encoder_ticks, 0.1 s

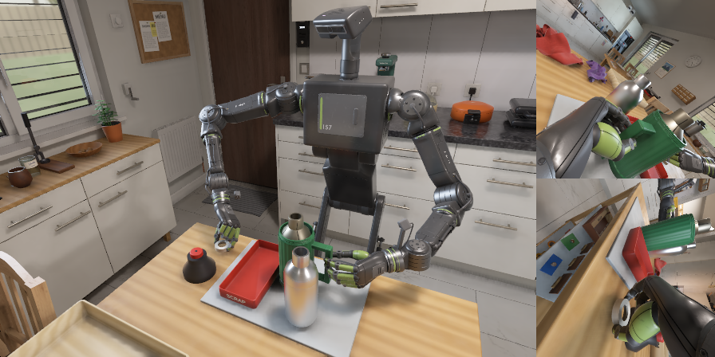R joints 58 69 -99 101 69 -7 -49, 466 -288 25, 55 -12 -82, 22 98 0, 29, tips 15 16 124, 15 76 125, 6 45 63, -10 43 56, -22 42 51. L joints 15 32 -25 84 119 -38 -3, 503 103 129, -5 -99 -14, -100 5 0, 16, tips 16 -29 125, 21 -60 125, 4 -61 125, -12 -61 122, -27 -57 109. Torso joints 462. Base. Camera 1141 280 703, -78 -43 -45, -46 88 -5
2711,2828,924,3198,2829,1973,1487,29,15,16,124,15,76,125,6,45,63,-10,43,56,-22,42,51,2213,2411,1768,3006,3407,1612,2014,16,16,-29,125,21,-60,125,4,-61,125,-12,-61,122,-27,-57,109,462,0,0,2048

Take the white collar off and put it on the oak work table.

2708,2824,921,3191,2830,1980,1485,14,16,38,120,17,53,121,6,45,63,-10,42,56,-22,42,50,2213,2411,1768,3006,3408,1611,2014,2,19,-63,110,20,-36,114,4,-55,123,-11,-59,121,-27,-57,109,462,0,0,2048
